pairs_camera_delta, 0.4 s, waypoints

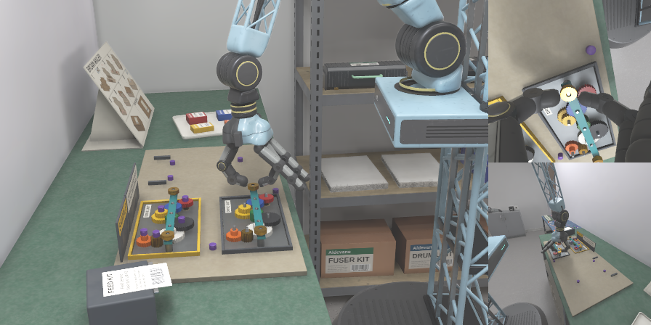R 22 53 1426, 12 93 35, 94 1 -35, 26, tips 0 -26 158, 30 122 159, 0 23 160, -30 124 157. Base. Camera 639, -3 -93 -37

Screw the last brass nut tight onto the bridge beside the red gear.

position x=+0 y=+0 z=+0 rotation rx=+0.1 ry=+2.7 rz=+1.2 grip=-10 thumb thumb_x=+0 thumb_y=+5 thumb_z=+0 index index_x=+0 index_y=+2 index_z=-2 middle middle_x=+0 middle_y=-5 middle_z=+0 ring ring_x=+0 ring_y=+0 ring_z=+0 | base forward=+0 left=+0 turn_left=+0.0
